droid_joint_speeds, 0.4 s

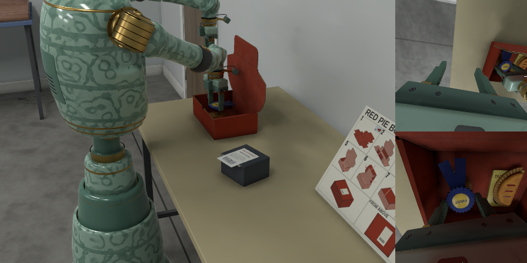R joints 64 -13 -79 41 85 -94 79, 489 72 841, 0 0 -100, 7 -100 0, 65. L joints 97 35 -107 69 124 -91 44, 572 277 997, 0 1 -100, -27 -96 -1, 67. Torso joints 391. Base. Camera -444 -1625 1638, 40 81 -43, 89 -46 -2

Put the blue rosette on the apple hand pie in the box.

[-0.06, -0.14, -0.01, -0.35, -0.11, 0.23, -0.25, 0.42, 0.00, 0.00, 0.00, 0.00, 0.00, 0.00, 0.00, 0.39, 0.000, 0.000, 0.000, 0.000]
